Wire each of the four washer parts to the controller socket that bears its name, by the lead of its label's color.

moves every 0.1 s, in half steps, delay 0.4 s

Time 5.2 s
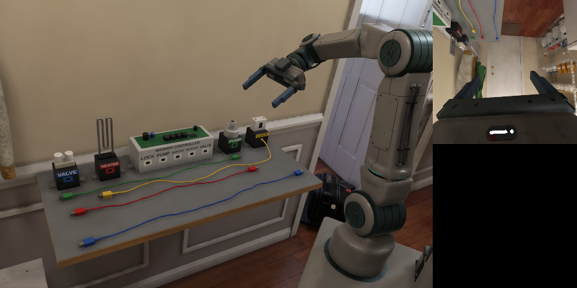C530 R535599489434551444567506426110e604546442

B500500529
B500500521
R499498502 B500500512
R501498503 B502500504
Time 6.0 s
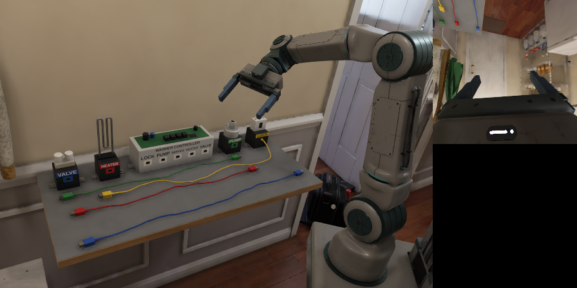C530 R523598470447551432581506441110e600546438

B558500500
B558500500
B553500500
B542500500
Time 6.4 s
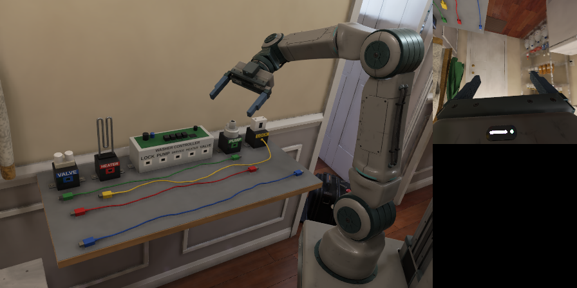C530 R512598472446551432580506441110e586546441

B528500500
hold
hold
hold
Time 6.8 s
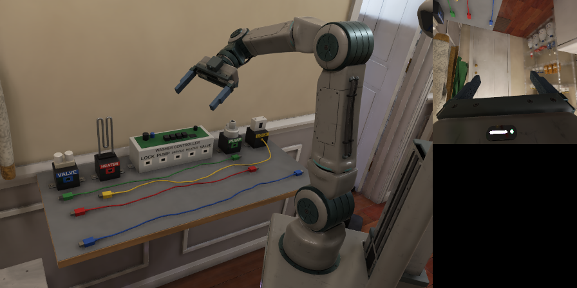C530 R490599477447551432581506441110e568546445

hold
hold
hold
hold
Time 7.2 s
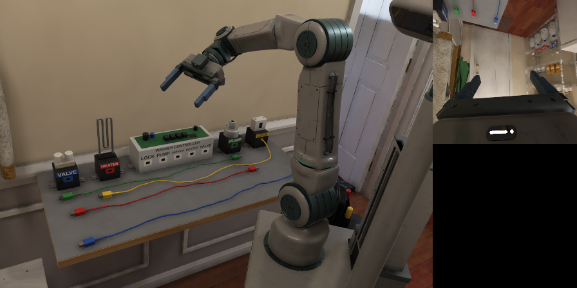C530 R484598478447551432581506441110e562546446

R499502502
R503516508501502494500
R511538520506508483500
R521566536509514471500
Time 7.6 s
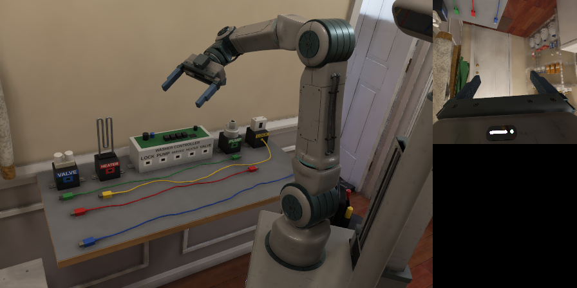C530 R484598478447551432581506441110e562546446

R534592551513518462500
R548614564516520455500
R565628575520522446500
R585636584525524441500e488510536
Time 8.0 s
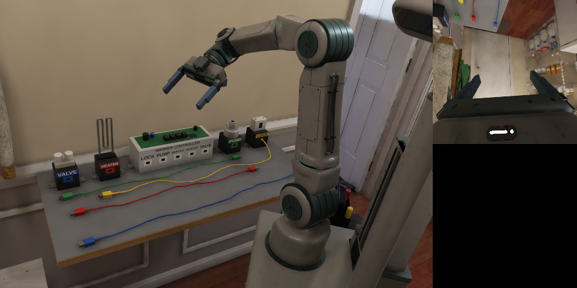C530 R485602480448554434579503439110e561546447

R601636592532522440500e491510540
R616630599535520441500e491512540
R620618598539516443500e489514539
R621606597541512448500e489516539
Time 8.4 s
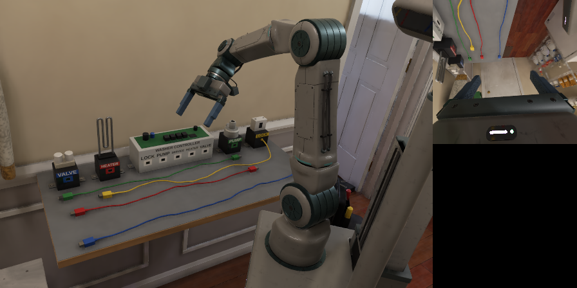C530 R497628494464579450566484426110e557548454

R615590594540506455500e492516538
R605576587539502463500e492516538
R589562580536496470500e493514534
R572550568530492476500e495514531
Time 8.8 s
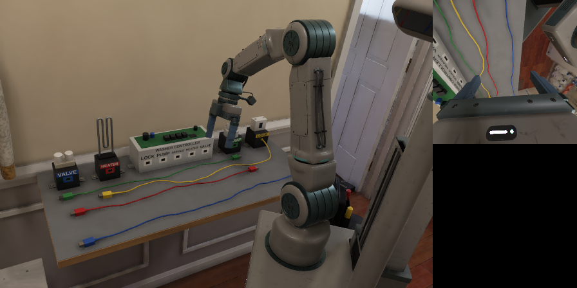C530 R518652512491595471549479415110e556550460

R554540555525492483500e497514527
R539532544520492489500e497510521
R525522531516494494500e498508514
R516514518509496495500e498504510
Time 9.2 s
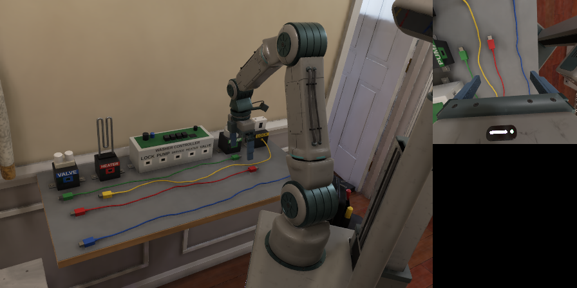C530 R540668530517598497543490410110e554553469

R507506508
hold
hold
R500502500502498501460
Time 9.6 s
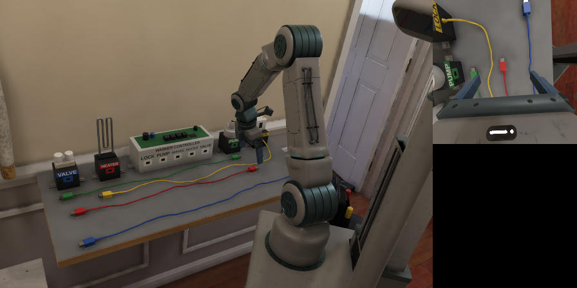C530 R549676539526596513547499412110e554556474

R500522500502498501460
R500542500500498500460
R503558503500496500470
R507560508
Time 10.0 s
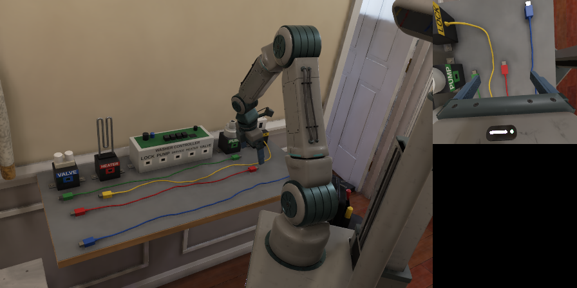C530 R550676540527595514548500412109e554556474

R510552507500498500500
R508540506
R507528503
R505516502
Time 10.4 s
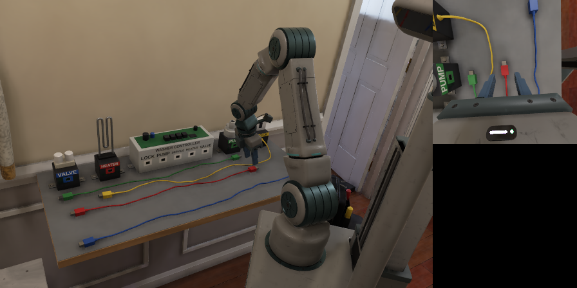C530 R550685541526595515550500413040e550560481

R502508501
hold
hold
R500498500500500500460
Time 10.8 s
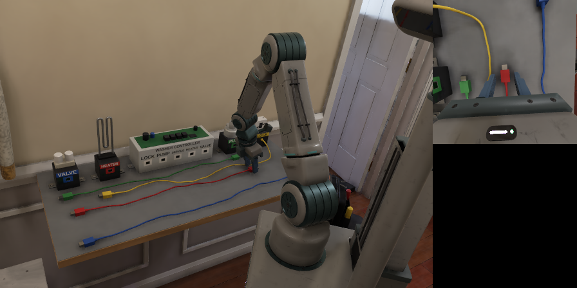C530 R552693542526595515550500414040e548564485

hold
hold
hold
hold
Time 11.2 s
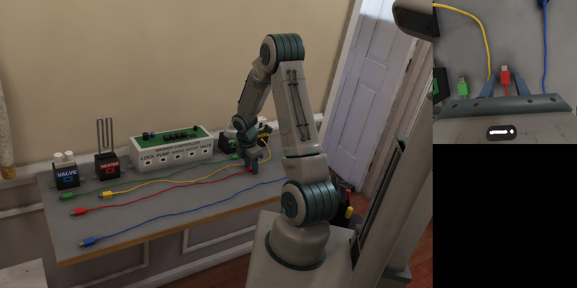C530 R552694542526595515550500414040e548564485

hold
R501492498
R500482500500496500500
R498468499500488500500
R492460499500480500500
R483454494500470500500
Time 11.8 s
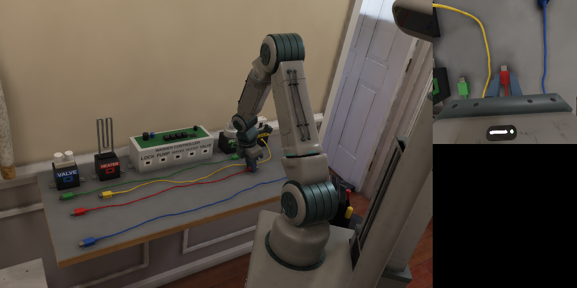C530 R552693542526595515550500414019e548564485

R473452492500464500500e527472464
R461460489500462500500e522478466
R452470485500464500500
R444480483498464499500
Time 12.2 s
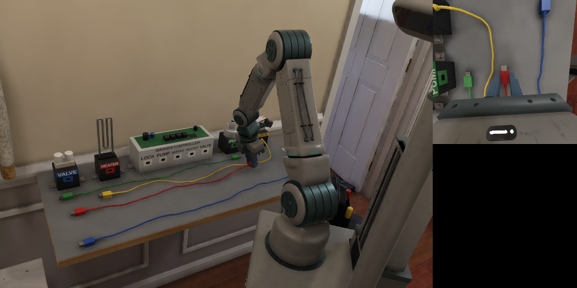C530 R550685541524595519562500421019e552559479

R440486482500462500500
R442496483500462500500
R441498480500464500500
R441500480500464500500
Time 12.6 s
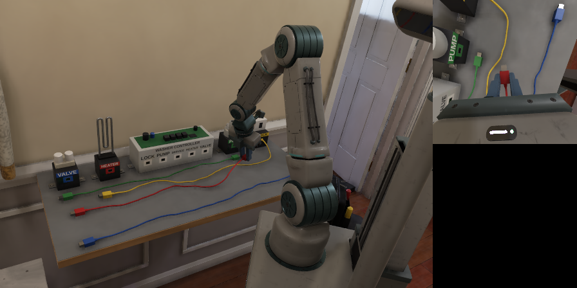C530 R541678539518595524581500441019e554555472

R441500480499462502500
R440500482499462502500
R439502484500462500500
R439504485500462500500
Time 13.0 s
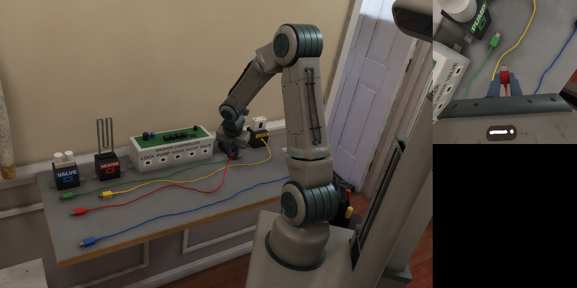C530 R528678535511595529593500464019e552554470

R439508490500464500500
R440512497499464502500
R441518504499462502500e492518532
R450520514500462500500e495522540
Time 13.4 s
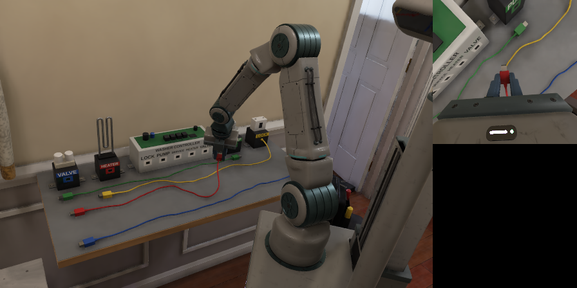C530 R516678531503595530600500492019e550555470

R460524521500464500500e498524543
R470522524500464500500
R478518519500464500500
R487510514501466503500
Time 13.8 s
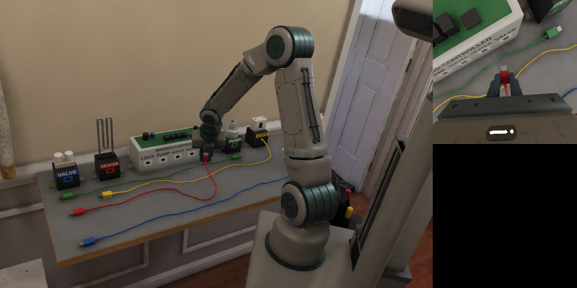C530 R504681532494595530598500519019e548558476

R492506507499472502500
R498502504500484500500
hold
hold
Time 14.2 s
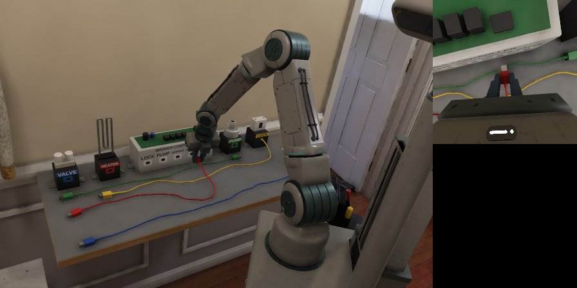C530 R499685536488595528592500540019e549562482

hold
R498500505500498500500
R494498513500496500500
R493498516
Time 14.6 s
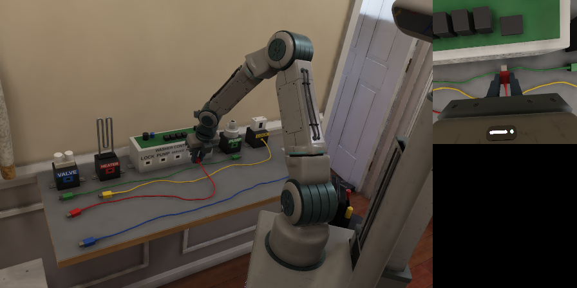C530 R498686536485595526587500549019e552563485

R493500516
R492500514
R492500514
R491500516
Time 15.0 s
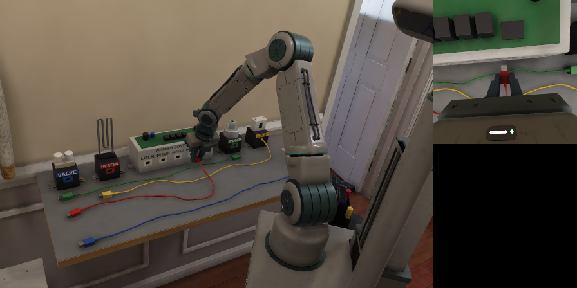C530 R498685538485595526586500551019e553564486

R489500519501500503500
R485500524
R484500526
R484502526505500502500
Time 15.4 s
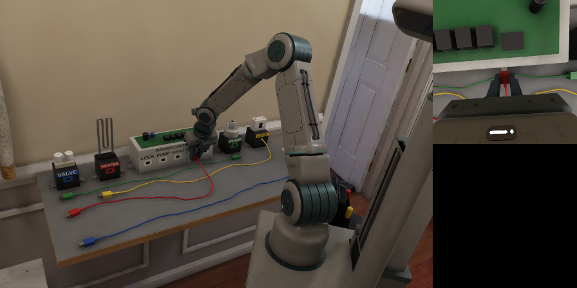C530 R496685541485595526586500551019e552565488

R490502517508500506500
R495500506505500504500
R501500498500500500500
R502498496
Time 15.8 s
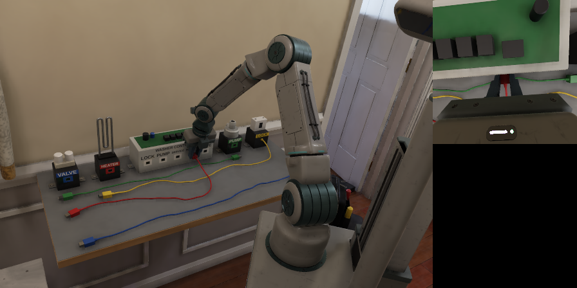C530 R495685543485596525586500551019e552567490

hold
hold
R502498496498500499519
hold
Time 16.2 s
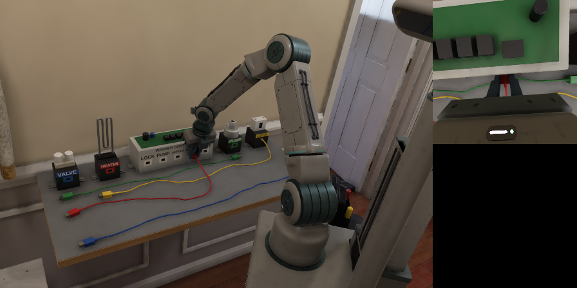C530 R495685543484595526586500551019e552566489

hold
R500500500
hold
hold
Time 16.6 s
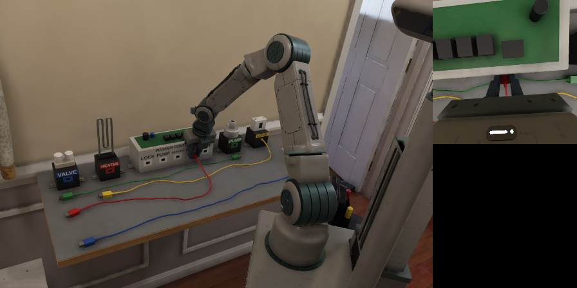C530 R495685542485595526586500551038e552566489

hold
R502490495500498500500
R504480486500496500500
R497468472502488501500
R485464460502478501500e526480481
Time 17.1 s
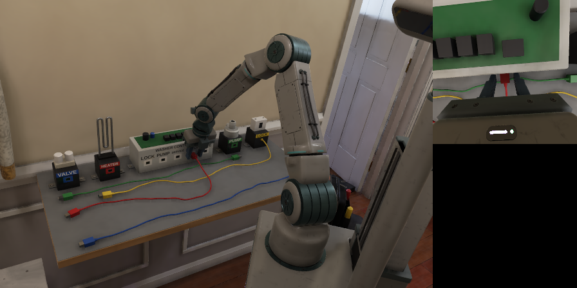C530 R495685542485595526586500551038e552566489

R466468449500468500500
R450478445500464500503
R436490442500462500500
R432496443500460500500
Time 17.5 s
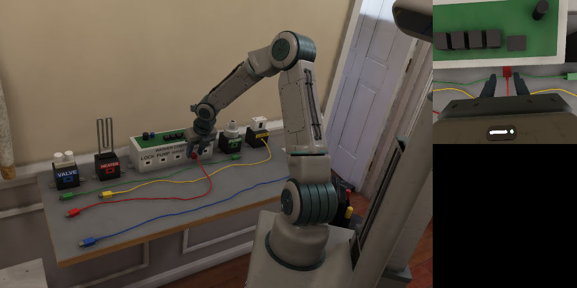C530 R495681538483595525583500556038e554563486

R433498445499460502500
R434500448499460502500
R433502445501460503500
R430502446502460501500
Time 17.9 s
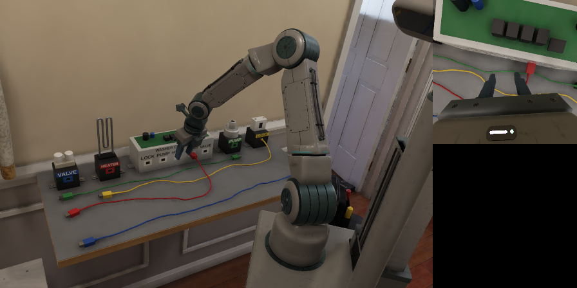C530 R484677527477595520566500575041e556562484

R431500444500462500500e476526524
R433500445499462502500
R434502448499462502500
R434502446499460502500
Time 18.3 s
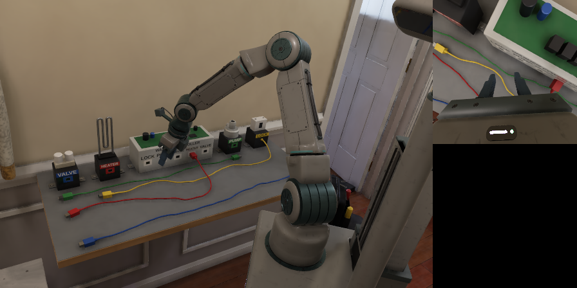C530 R468677514471595512538500592041e551565488

R433502445499460502500
R433502445501460503500
R433504445502462501500
R434510446500462500500
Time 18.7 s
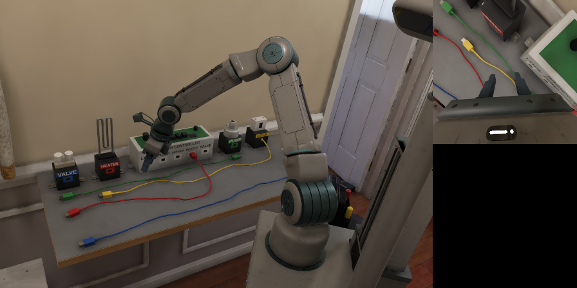C530 R454677503468595503511500599041e545572493

R444516455499462502500e460554526
R457522465499462502500
R472522479499466502500
R486518487499472502500
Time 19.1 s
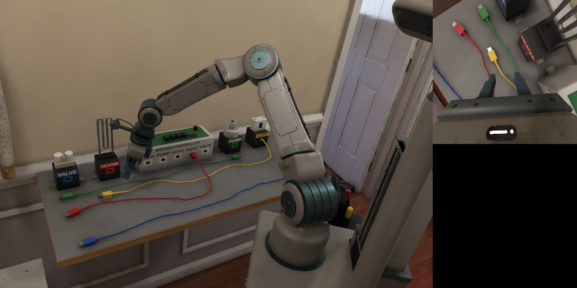C530 R440678492468595494482500598041e536580497

R495510496499482502500
hold
hold
hold
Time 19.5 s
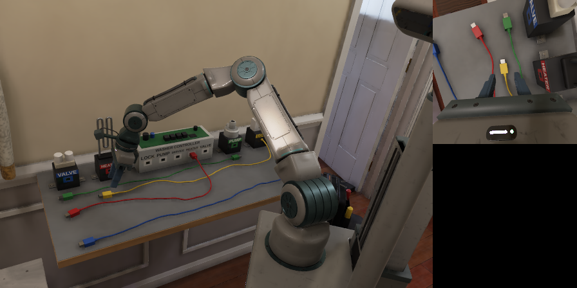C530 R433682486469594486459500591041e531590502

R495518498
R489538495
R486548492
R485542493
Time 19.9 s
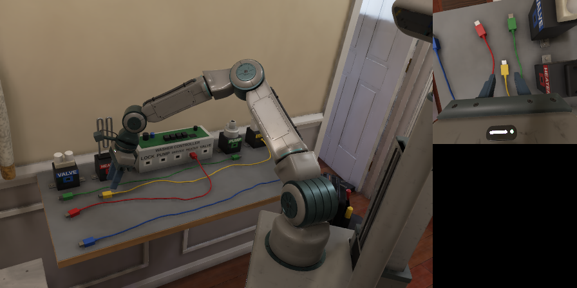C530 R433683486470594485456500590041e531591503

R489530495
R495518498
R498508499
hold
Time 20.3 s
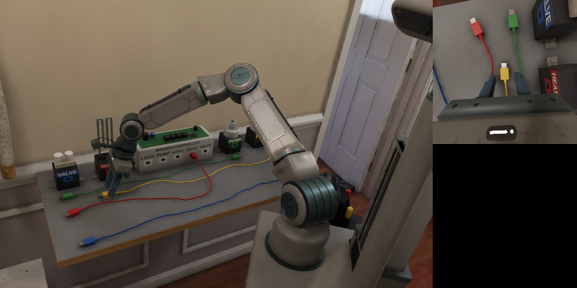C530 R430691485470594485456500590041e526595503

R500500500
R500500500500500500460
hold
R500500500
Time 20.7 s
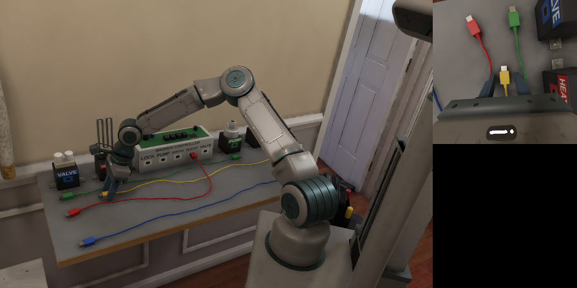C530 R430694485469594485456500590041e525597503

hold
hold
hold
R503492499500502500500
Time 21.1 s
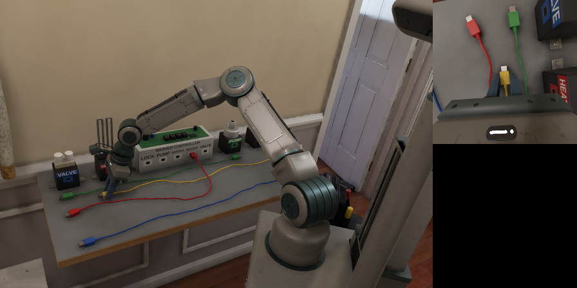C530 R429694485469594485456500590019e525597503

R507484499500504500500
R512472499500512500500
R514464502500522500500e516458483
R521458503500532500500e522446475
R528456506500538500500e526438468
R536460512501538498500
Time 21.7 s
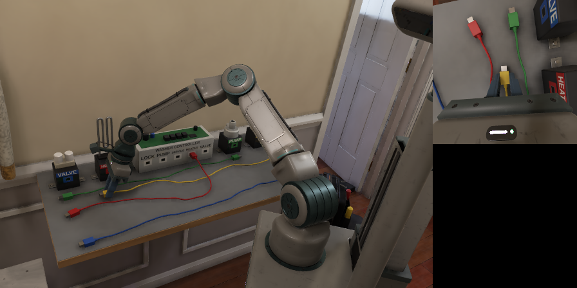C530 R431691485469594486460500592019e526593501

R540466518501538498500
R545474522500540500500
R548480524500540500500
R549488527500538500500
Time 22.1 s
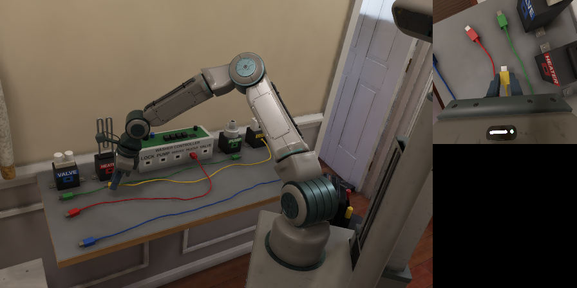C530 R435683486466594493481500598020e530584497

R549494529500538500500
R548498530500540500500
R547500532501540498500
R545504536501540498500
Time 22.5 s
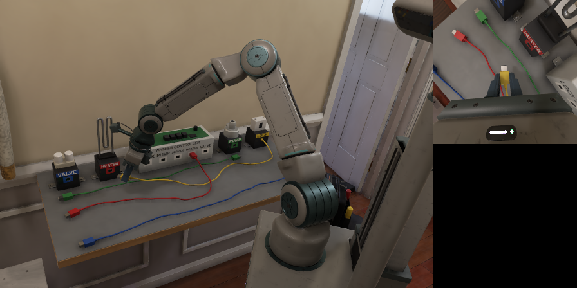C530 R446678491466594504512500599019e537570487

R544508540500540500500
R537512543500538500500e498492486
R528516545500538500500e490500493
R514522546501540498500e476508496
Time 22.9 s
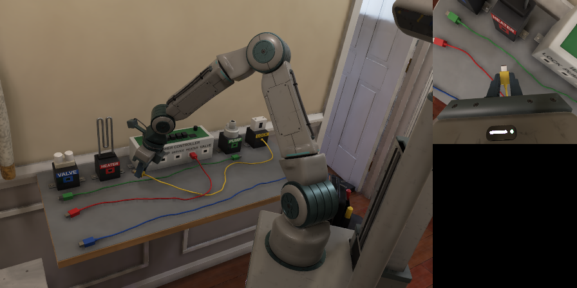C530 R456678498469594514540500592019e539564479

R503524541500540500500e466512493
R498522534500538500500e463512490
R495516526502538501500e464512488
R494510517503534499500e468510488
